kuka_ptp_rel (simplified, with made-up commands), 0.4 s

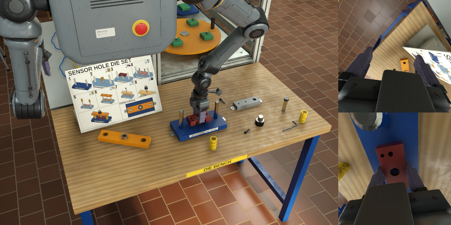R joints 16 57 -79 85 -29 -27 2, 222 -376 66, 0 0 -100, 100 10 0, 48. L joints -6 9 -3 115 28 -110 17, 380 300 317, 0 0 -100, 63 -77 0, 94. Torso joints 787. Base. Camera -938 119 1144, 73 -22 -64, -29 -96 0

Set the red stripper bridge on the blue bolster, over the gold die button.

R: PTP_REL {A1 -0.28, A2 -1.93, A3 -0.28, A4 -3.24, A5 1.13, A6 0.99, A7 -1.21}
R: GRIP(37.9)
L: PTP_REL {A1 0.05, A2 0.00, A3 -0.01, A4 -0.02, A5 0.00, A6 -0.01, A7 0.01}
